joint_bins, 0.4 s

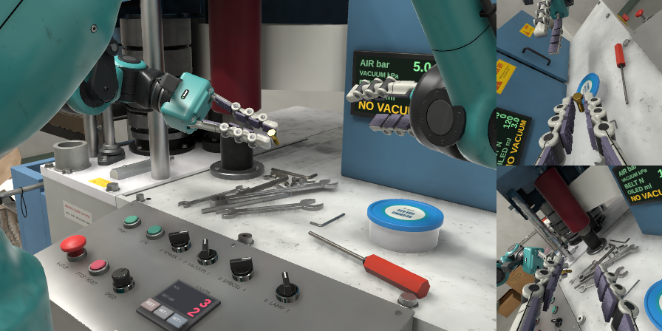R joints 22 42 145 80 92 138, 608 -142 220, 34 93 -18, 57 -35 -74, 44. L joints 11 41 156 73 79 48, 582 33 164, 36 -89 -29, -73 -7 -68, 13. Torso joints 185. Camera -18 -488 354, 70 65 -29, 68 -74 -1

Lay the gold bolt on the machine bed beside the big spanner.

132 124 118 116 130 127 96 111 108 111 68 110 141 19 128
